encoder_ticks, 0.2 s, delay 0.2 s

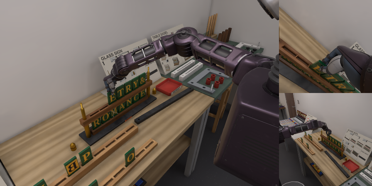R joints 97 22 -123 67 71 -44 68, 669 -120 192, 0 0 -100, 99 -10 0, 3, tips 13 28 105, 20 43 106, 6 44 104, -8 33 53, -18 33 48. Torso joints 798. Base. Camera 85 403 729, 50 -65 -58, -80 -60 -1
3154,2293,647,2811,2861,1546,2822,3,13,28,105,20,43,106,6,44,104,-8,33,53,-18,33,48,798,0,0,2048

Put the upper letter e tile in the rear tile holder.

3174,2300,657,2827,2872,1527,2812,0,14,41,101,19,38,104,5,42,103,-8,33,51,-17,33,46,798,0,0,2048
